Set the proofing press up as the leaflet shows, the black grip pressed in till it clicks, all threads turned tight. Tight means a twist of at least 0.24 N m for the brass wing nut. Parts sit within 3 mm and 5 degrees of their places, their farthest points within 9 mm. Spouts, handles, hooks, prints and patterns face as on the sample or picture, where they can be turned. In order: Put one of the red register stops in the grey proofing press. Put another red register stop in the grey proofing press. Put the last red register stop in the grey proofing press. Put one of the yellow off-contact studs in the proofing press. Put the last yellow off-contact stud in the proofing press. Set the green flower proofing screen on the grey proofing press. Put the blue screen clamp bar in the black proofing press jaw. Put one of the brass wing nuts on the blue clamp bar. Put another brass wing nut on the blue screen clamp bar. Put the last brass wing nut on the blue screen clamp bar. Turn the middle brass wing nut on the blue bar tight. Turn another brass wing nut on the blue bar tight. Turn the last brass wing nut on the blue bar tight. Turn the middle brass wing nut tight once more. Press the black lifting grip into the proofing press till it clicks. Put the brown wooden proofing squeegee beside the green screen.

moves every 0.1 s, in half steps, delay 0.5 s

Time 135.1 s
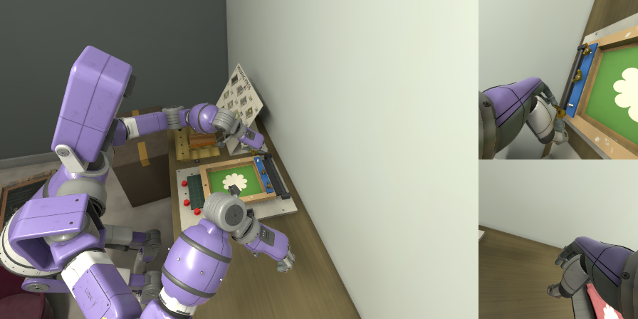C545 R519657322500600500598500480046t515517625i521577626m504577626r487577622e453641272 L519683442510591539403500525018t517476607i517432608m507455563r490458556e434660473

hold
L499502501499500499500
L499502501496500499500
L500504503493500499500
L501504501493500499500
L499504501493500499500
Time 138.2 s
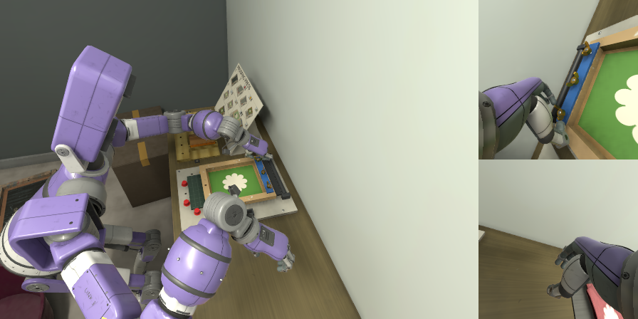C545 R519657322500600500598500480046t515517625i521577626m504577626r487577622e453641272 L521689442512594533403504524028t516483607i516424608m507456565r490458558e432664473

Lr500500501
Lm500500501
L500498500
L500480500
L500462500
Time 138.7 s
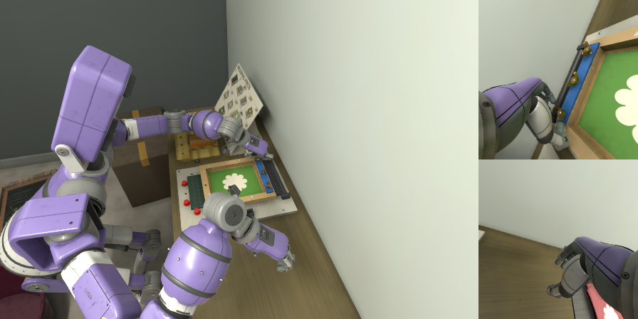C545 R519657322500600500598500480046t515517625i521577626m504577626r487577622e453641272 L521689442512594533403504524028t516483607i516423608m506456574r490460566e432664473

L499454499
L499460499
L500474500
hold
hold
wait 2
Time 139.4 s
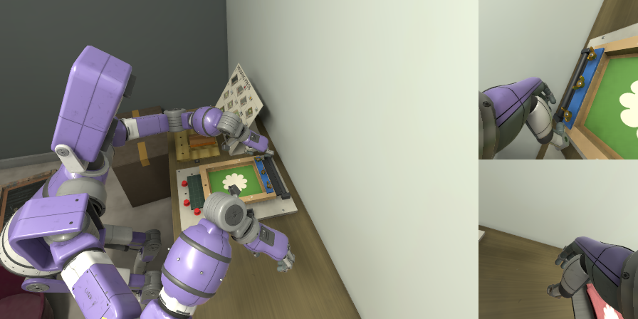C545 R519657322500600500598500480046t515517625i521577626m504577626r487577622e453641272 L521682442512594533403504524028t516483607i516423608m506456574r490460566e434660472

hold
Lt515493503i500494502m500500505r500500501
Lt539475501i501471507m499489532r500501516
Lt550454490i503447498m497446551r497475547
Lt539440475i506445488m498403529r493424547
Lt509438467i508464484m500402495r493402518
Lt493456472i508484488m501440476r496423488
